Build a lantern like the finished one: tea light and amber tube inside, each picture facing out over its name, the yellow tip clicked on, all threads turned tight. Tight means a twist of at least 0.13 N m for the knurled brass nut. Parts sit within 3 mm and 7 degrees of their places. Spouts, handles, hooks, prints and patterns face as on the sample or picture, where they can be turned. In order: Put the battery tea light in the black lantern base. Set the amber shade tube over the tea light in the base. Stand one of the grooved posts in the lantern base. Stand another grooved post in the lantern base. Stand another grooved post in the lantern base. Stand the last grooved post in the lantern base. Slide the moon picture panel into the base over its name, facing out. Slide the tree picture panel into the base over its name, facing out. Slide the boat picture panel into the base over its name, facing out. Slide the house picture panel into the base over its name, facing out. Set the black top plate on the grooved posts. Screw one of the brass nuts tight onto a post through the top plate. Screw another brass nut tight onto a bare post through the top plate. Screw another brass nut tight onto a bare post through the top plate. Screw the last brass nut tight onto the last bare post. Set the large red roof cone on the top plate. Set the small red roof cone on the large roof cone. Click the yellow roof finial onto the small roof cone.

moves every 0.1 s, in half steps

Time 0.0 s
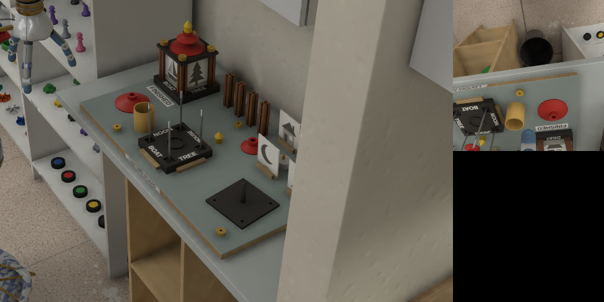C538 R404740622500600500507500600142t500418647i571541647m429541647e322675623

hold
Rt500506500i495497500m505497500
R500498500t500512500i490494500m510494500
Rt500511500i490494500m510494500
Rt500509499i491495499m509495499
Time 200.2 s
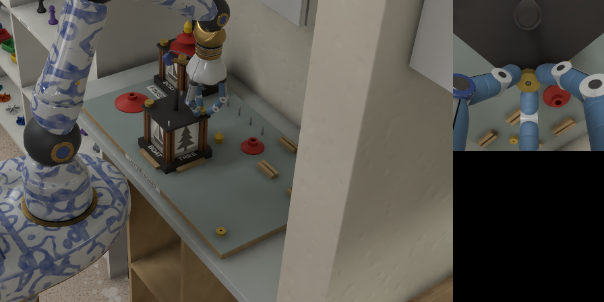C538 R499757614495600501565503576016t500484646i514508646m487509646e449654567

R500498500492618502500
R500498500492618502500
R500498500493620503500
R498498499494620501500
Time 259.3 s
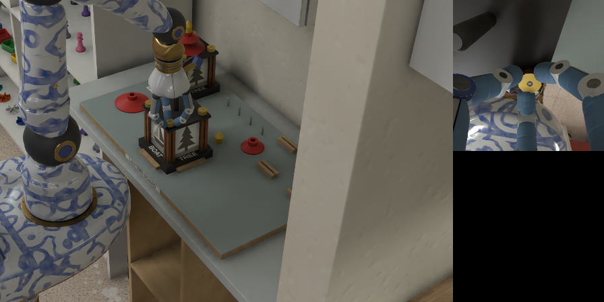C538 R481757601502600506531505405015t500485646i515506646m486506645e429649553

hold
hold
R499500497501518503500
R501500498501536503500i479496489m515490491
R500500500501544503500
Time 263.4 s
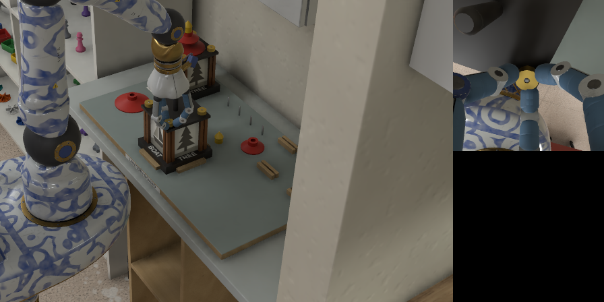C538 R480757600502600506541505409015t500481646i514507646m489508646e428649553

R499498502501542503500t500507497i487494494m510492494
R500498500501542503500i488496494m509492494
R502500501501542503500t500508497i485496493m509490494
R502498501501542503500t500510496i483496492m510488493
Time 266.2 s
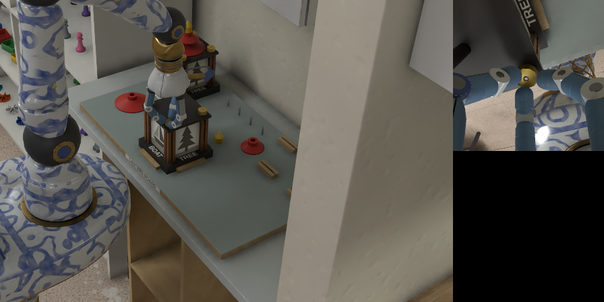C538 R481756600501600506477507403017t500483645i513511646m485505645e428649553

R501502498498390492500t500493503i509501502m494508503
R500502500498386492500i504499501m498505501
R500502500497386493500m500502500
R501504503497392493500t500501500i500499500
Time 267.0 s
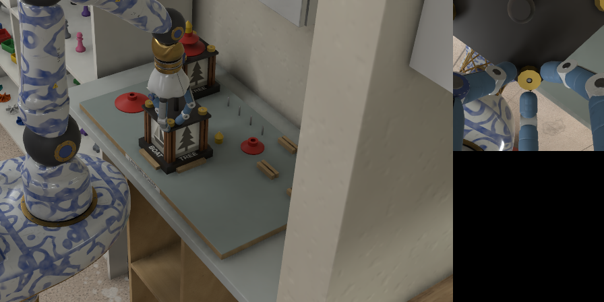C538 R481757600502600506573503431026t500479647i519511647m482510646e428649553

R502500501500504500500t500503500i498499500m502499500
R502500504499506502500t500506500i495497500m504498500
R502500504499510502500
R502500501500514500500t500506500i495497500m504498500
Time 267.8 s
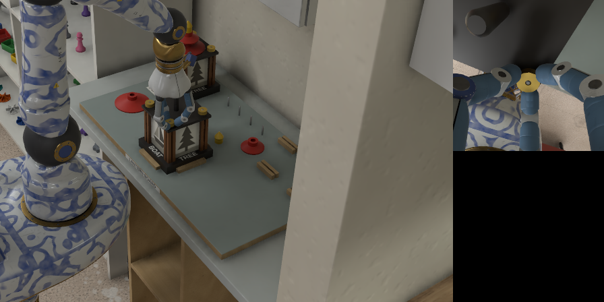C538 R481757601502600506548504412016t500484647i514508646m488510646e429649553

R500500500501542503500t500510495i489494494m508493495
R502500501501542503500t500510496i489495495m506492496
R502498501501542503500t500511495i487495494m507490495
R502498501501542503500t500512495i485495493m508487494
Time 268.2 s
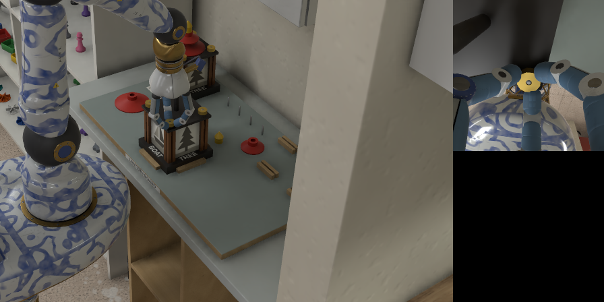C538 R481757601501600506520505402016t500484647i515506646m489511646e429649554

R503500499501544503500t500514494i483495492m509486493
R503500499499542502500i483496492
R501498498500532500500i483498492m511487492
R498498499500520500500t500509496i488502496m507489495
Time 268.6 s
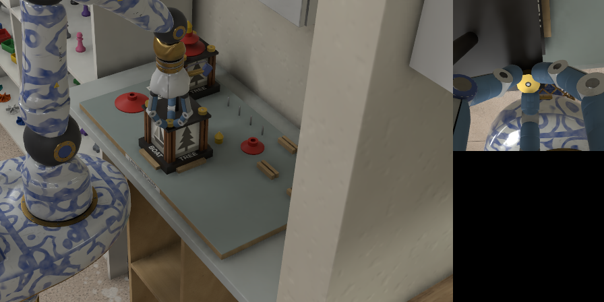C538 R481757601502600506494506400015t500485647i514504646m487510646e429649554

R498500499502514501500t500510495i487502495m508487494
R500500500502514501500t500511494i485501494m510486492
R501498498500514500500t500512494i483501493m511485491
R501498498499516502500
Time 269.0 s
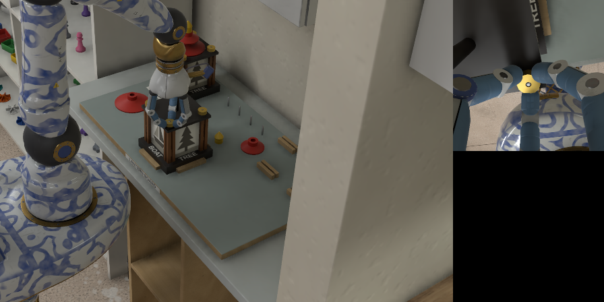C538 R481757601502600506485506401015t500485646i514504646m487510646e429649554

R498500499501526503500i483502493m510484491
R498500499501536503500i483503493
R498498499500532500500
R500498500500522500500i482505493m510482491
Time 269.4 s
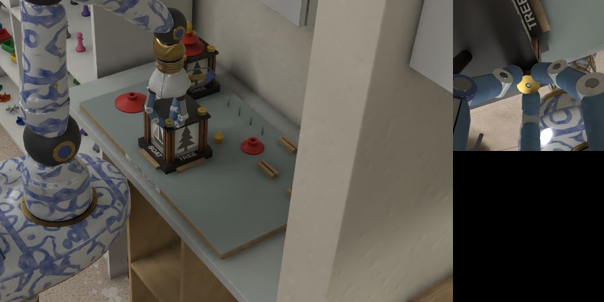C538 R481757601502600506465506407015t500485646i514504646m486511646e429649554

R501498498500516500500
R500500500500496500500
hold
hold
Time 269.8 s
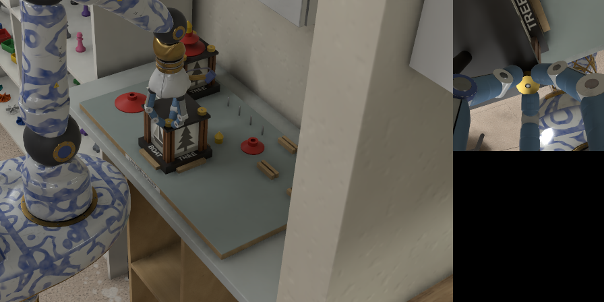C538 R481757601501600506466506406015t500485646i513504645m486511646e429649554

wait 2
Rt500508496i491500496m509490494
Rt500502499i497501499m502497499
Rt500499500i500501500m499500500
R501498498t500498500i501502500m498500500
Rt500498500i501502500m498500500
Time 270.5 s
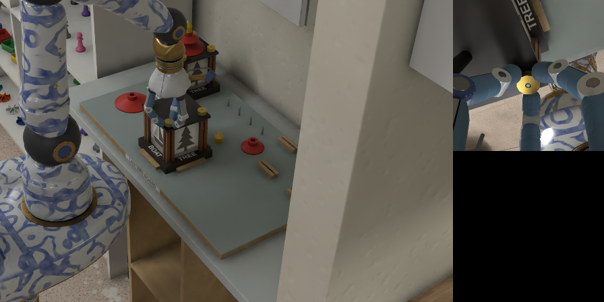C538 R481757601501600506465506406018t500483647i515504646m485512647e429649554

Rt500498500i502502500m498500500
Rt500496500i503502500m496501500
Rt500497500m497501500
Rt500497500i502503500m498500500
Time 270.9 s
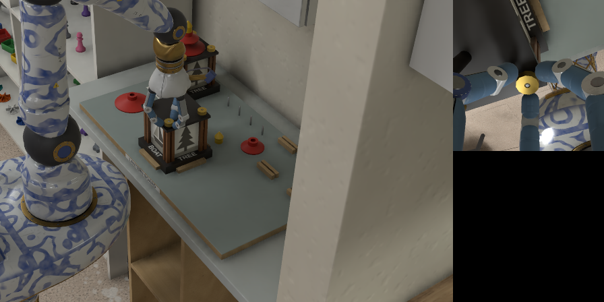C538 R481757601501600506465506406025t500480647i517506646m481513647e429649554

Ri501503501m500499500
R500496500i501503501m500498500
R500484500i501502501
R506470499500496500500i501502500
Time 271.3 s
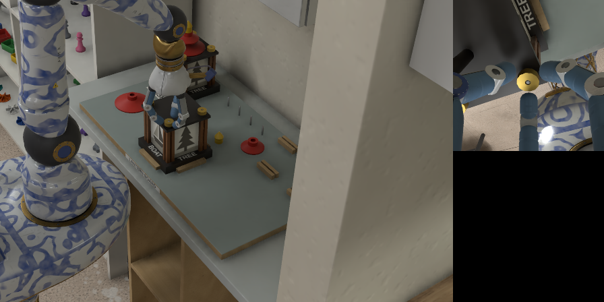C538 R481756601501600506465506406027t500478647i518509647m481512647e428649553

R521460497498482499500
R547460495498464499500
R578474491499444497500
R599492488498428496500
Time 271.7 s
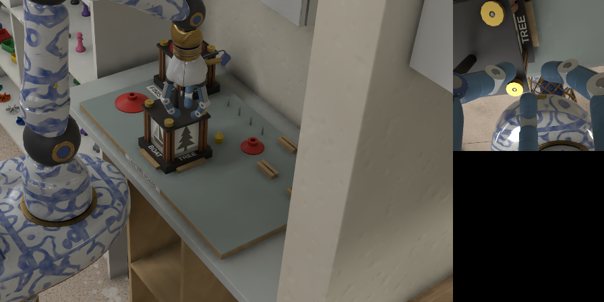C538 R493748600501600506495506400028t500478647i519511646m481511647e431649554

R606506488496416495500
R603516489496410495500
R600522489498406496500
R596526489498404496500
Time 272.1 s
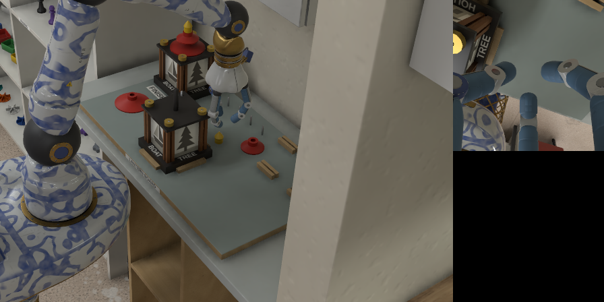C538 R512751598500600503549502413028t500478647i519511646m481511647e447652562

R593528489498402496500
R593532489499402494500
R593536489499404494500
R593540489498404496500
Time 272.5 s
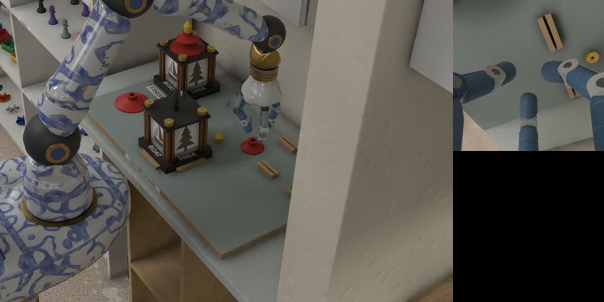C538 R531757596501600501594500465028t500478647i519511646m481511647e464659566

R593544489497406498500
R595552490498410499500
R595560490499420497500
R586568492499434497500
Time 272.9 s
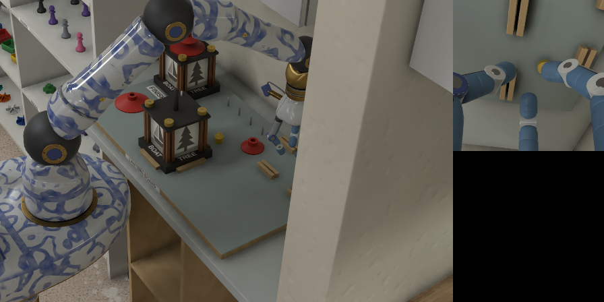C538 R553770593500600499594500534028t500478647i519511646m481511647e482672566

R564570494499458497500
R538564496501480498500
R516548498e525528495
R504530501501498498500e510514495
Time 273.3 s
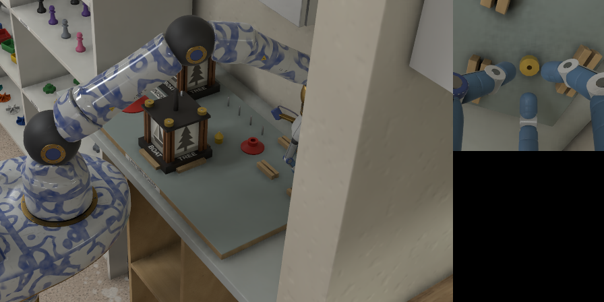C538 R560782593500600499588500547028t500478647i519511646m481511647e492683566

Re504504498
hold
R500500500
hold
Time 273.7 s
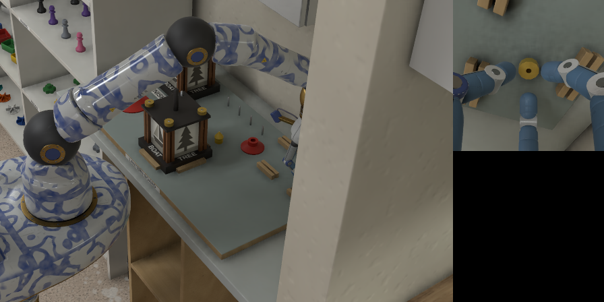C538 R560783593501600499588500547028t500478647i519511646m481511647e493684565

R500504500
R499512502498500499500
R499522502
R499526502
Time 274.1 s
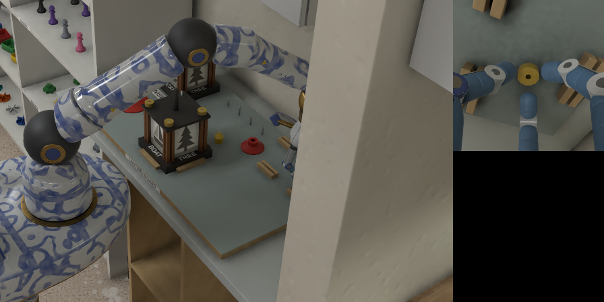C538 R560786593501600498588500547028t500478647i519511646m481511647e493685566

R500522500
R500512500
hold
hold
Rt500504500i497498500m503498500
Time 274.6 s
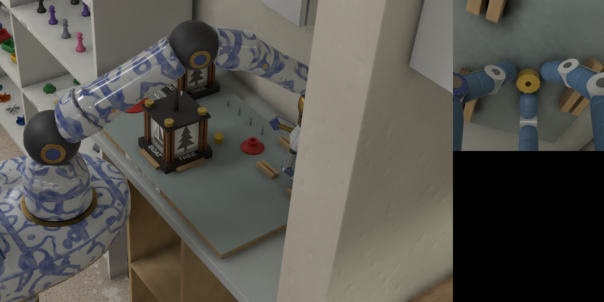C538 R560788593501600498588500547028t500478647i519511646m481511647e494686566

Rt500505500i496498500m504497500
Rt500505500i496498500m504497500
Rt500505500i496498500m505497500
Rt500505500i496498500m505498500
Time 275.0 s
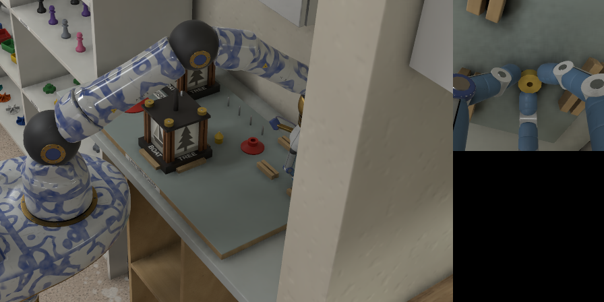C538 R560788593501600498588500547018t500484647i516509647m485509647e494686566

Rt500502499i499499499m502499499
Rt500505497i494496496m506496496
Rt500508495i489494493m511493493
Rt500510495i487493493m513492493
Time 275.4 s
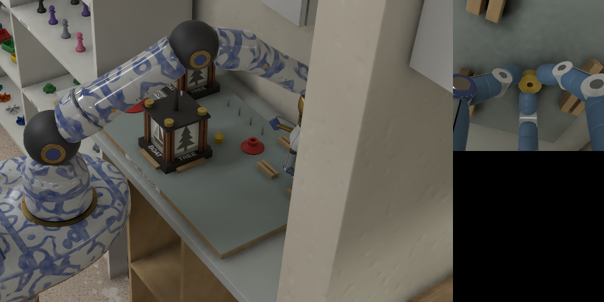C538 R560788593501600498588500547016t500485646i515508646m486508646e494686566

hold
R500496500m512494494
R500492500
R496486502500496500500
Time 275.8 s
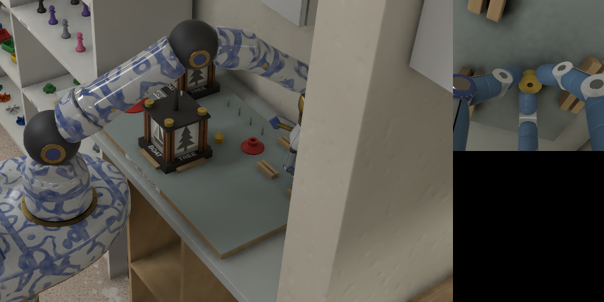C538 R560787593501600498588500548016t500485646i514508646m486508646e494686566

R482478510500482500500
R466470519500464500500
R449462526500440500500
R439458532500422500500
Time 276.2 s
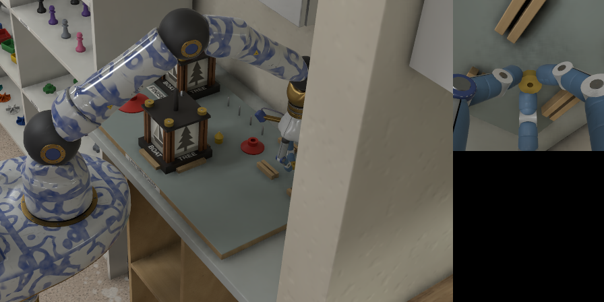C538 R552781598502600499568500573016t500485646i514508646m486508646e489680565

R435456534500408500500
R436458535499402502500
R439462534499400502500
R441464531499398502500
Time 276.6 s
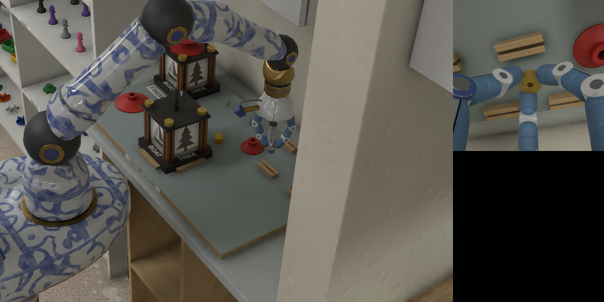C538 R539773605502600499505501600016t500485646i514508646m486508646e482671562

R444466530499398502500
R444466530499396502500
R446468532501396503500e483484479
R447468530502396501500e485486478
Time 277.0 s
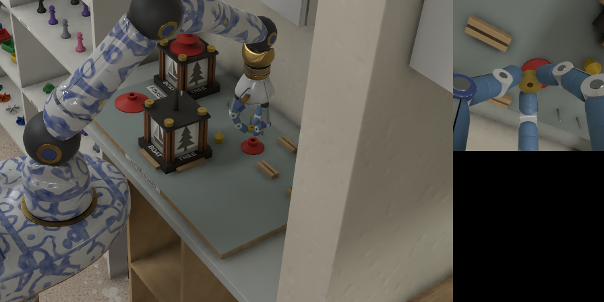C538 R527766611501600500435501576016t500485646i514508646m486508646e477666559

R448470528500398500500
R445470529500398500500
R444470530499398502500
R444468530499398502500
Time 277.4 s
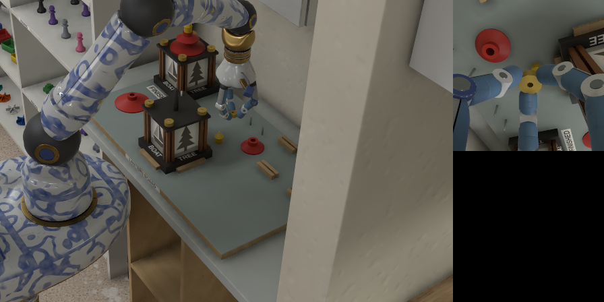C538 R516760617501600500401501512016t500485646i514508646m486508646e473663556

R441468531499398502500
R438468533499398502500
R434468535502398501500
R430466538502402501500
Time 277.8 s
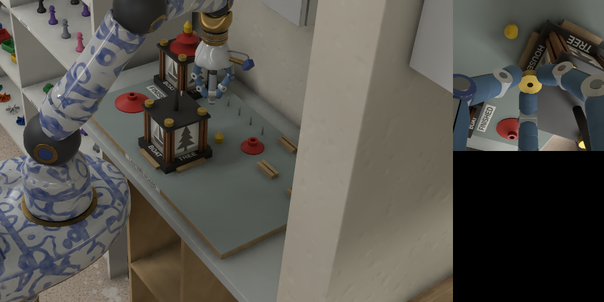C538 R502753624501600500418501442015t500485646i514508646m486508646e470661555

R429466539500412500500e499500497
R429472539499428502500e502502504
R436484535501456503500
R449494526501480503500
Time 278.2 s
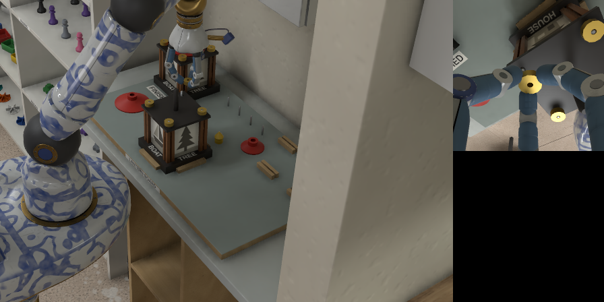C538 R490748631501600500449500414015t500485646i514508646m486508646e469661555

R471506515i489493495m513495494
R488514507
R499512502
hold
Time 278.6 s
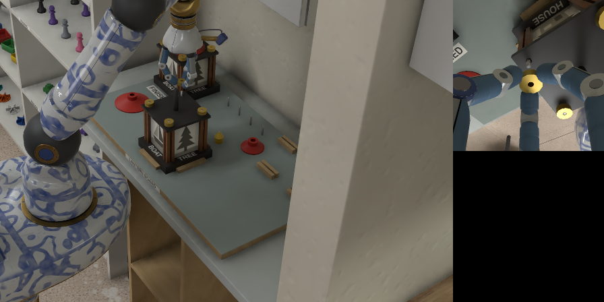C538 R486750633500600500451500413016t500485646i515508646m487509646e469661557

Ri487494493m511493494
hold
R500500500
R502504501498500499500
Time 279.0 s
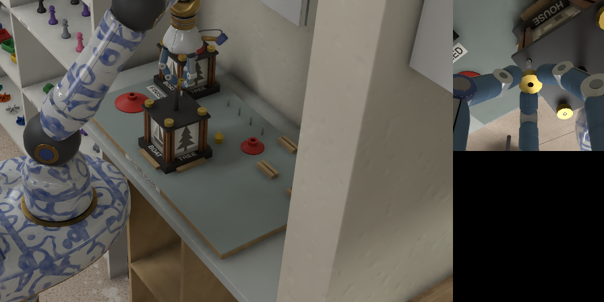C538 R486750633500600500451500413015t500485646i515508646m486508646e469661557

R501508503
R501510503498500499500
R500510500498500499500
R500510500
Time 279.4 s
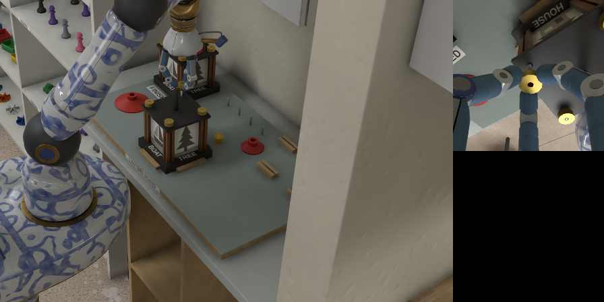C538 R486753633501600498451499413015t500485646i515508646m486508646e470662558

R499510502498500499500
R499510502
R500510500
R501510498
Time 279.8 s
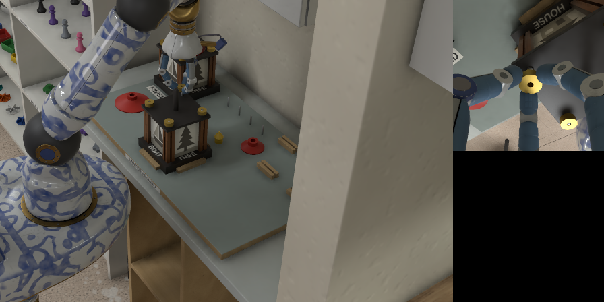C538 R486755633501600498451498413015t500485646i515508646m486508646e471662559

R500508500499500502500
R500510500496500502500
R502510501494500501500
R502508501496500502500
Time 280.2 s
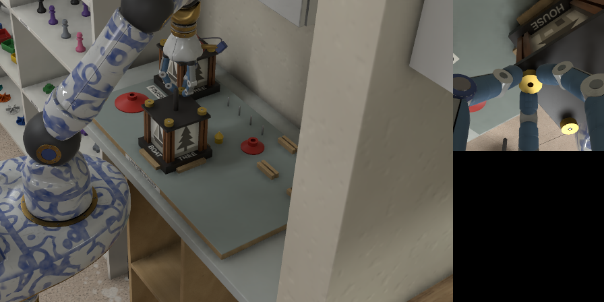C538 R486757633500600495452495413015t500485646i515508646m486508646e473664561

R500504500497500501500
R500502500
hold
hold
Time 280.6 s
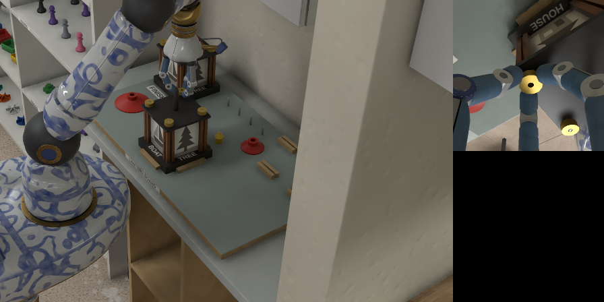C538 R486757633500600494452495413015t500486646i515508646m486508646e473664562

R500500500500516500500
R500500500498534499500
R500500500499554497500
R500500500498574496500t501507497i488496495m510493495
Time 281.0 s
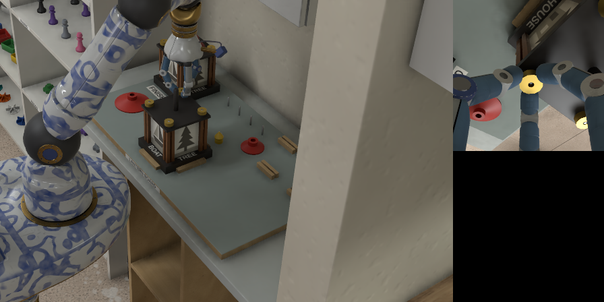C538 R486757633499600494429495430016t500486646i515508646m487509646e471663563

R501500498499596494500t501505498i490498496m507494496
R501500498499612494500i489497495m508494495
R501500498498620492500t501507497i488496494m509493495
R501502498498620492500t501508496i487495493m511493494
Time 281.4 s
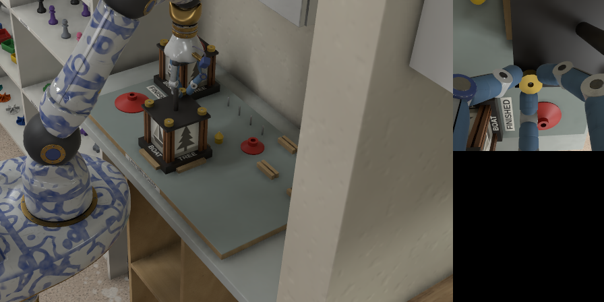C538 R487757633500600494400500503016t500485646i515509646m486508646e465660566

R501500498498620492500t501509496i486494493
R499500497499620494500t501508496
R498500499499622494500t501508496
R498500499498622492500t501508496
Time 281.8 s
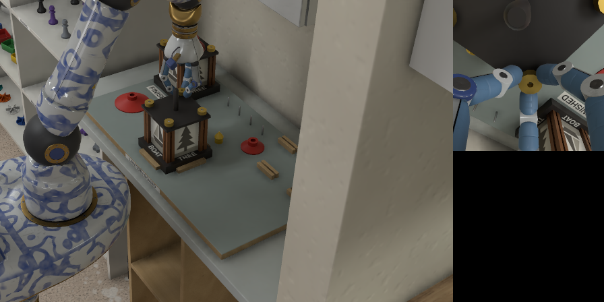C538 R486757632500600494438504579016t500485646i515508646m486508646e459658569

R498500499498620492500
R498500499497620493500
R498500499499622494500
R498500499500622493500
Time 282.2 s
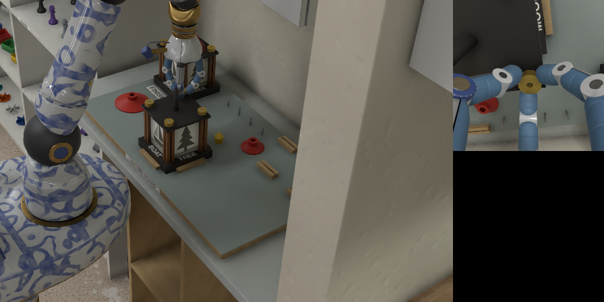C538 R486757632500600494521506598015t500485646i514508646m486508646e454657571

R498500499498620492500
R499500502497620493500
R499500502497622493500e494500506
R499500502498622492500
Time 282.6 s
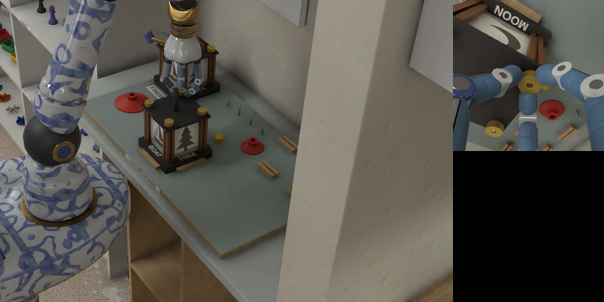C538 R486757632500600493588503547016t500485646i514508646m486508646e452656573

R500500500498620492500t501509496i488495494
R499500502500620493500
R499500502500622493500
R499500502498620492500
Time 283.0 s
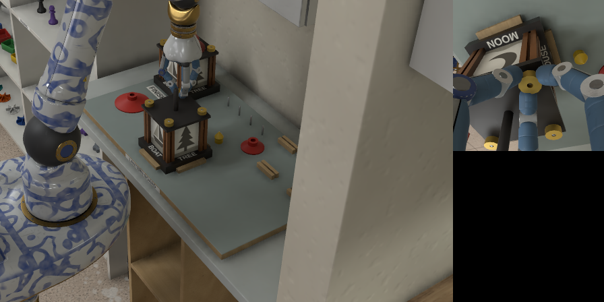C538 R486757633500600494596499473016t500485646i514508646m486508646e449656575

R499500502498620492500
R502500501498622492500
R502500501500622493500
R502500501500620493500
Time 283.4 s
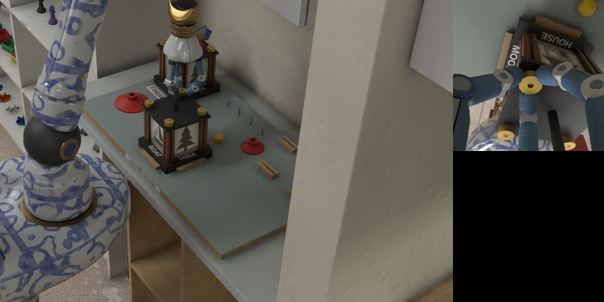C538 R486757633500600494541494409015t500486646i514509646m486508646e447656577

R500500500498620492500
R500500500497614493500
R500500500498574496500
R500500500
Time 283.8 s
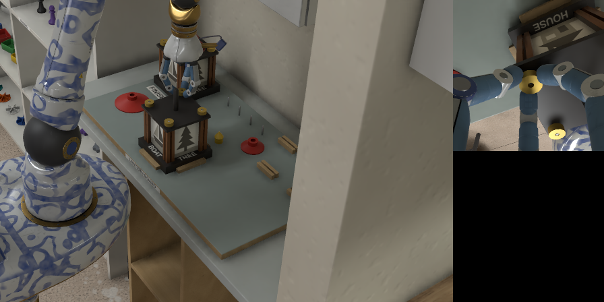C538 R487757633500600494467494406016t500486646i515509646m486508646e445656578

hold
Rt501505498i491496496m508495496
Rt501504499i493497497m506496497
R499496497502492501500t500501499i497499499m502499499
R499494497502476501500t500500499i500500499m499500500
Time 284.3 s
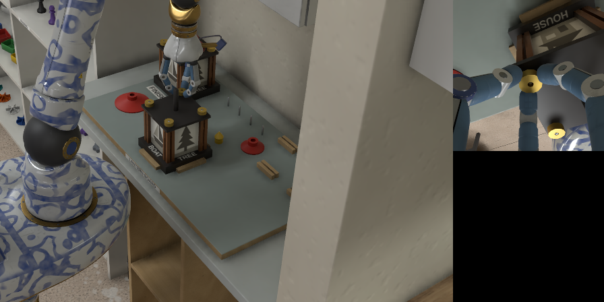C538 R486757633500600494469494405017t500485647i515509646m485508646e445656578

R500490500501436503500t500499500i501501500m499501500
R501486503501400506500t500499500i502501500m499501500
R502490504502382508500t500498500i502501500m499502500
R502496501500378507500
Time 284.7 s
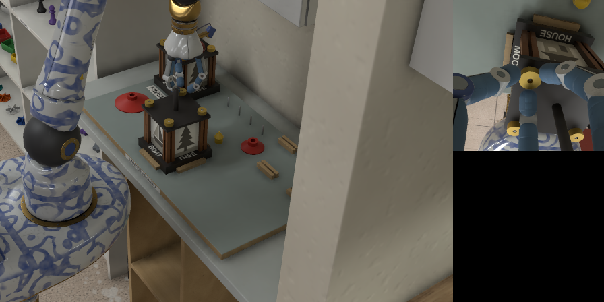C538 R487755633500600494530494405021t500483646i517510646m484509647e446656577

R500500500500376507500t500497500m499501500
R500500500502376508500t500497500m499500500e517500489
R500498500502378508500m499500500
R501498498502378508500
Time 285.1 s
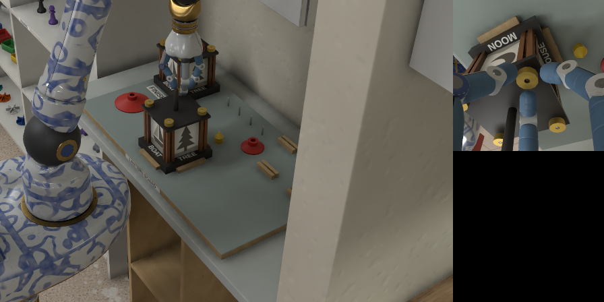C538 R487755633500600494596498473025t500480646i518511646m483510647e449656575

R500500500502378508500
R500500500502378508500
R500500500503378507500
R500500500503378507500
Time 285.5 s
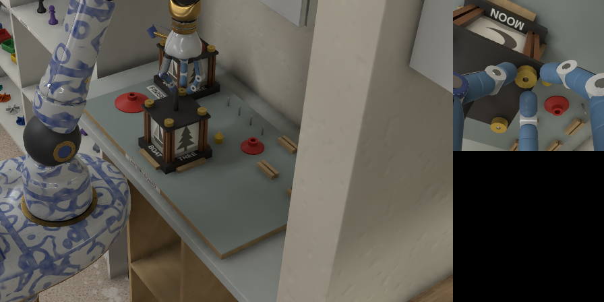C538 R486755633500600494588503548025t500479646i518511646m482510647e451656573

R500500500500378507500
R501500498500376507500
R500500500502376508500
R500500500502378508500e520504487
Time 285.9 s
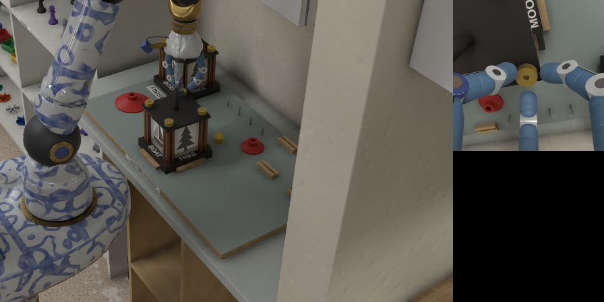C538 R486755633500600494518506598025t500479646i518511646m482510647e454656572

R500500500501378506500
R500498500501378506500
R500498500502378508500
R502500501502378508500
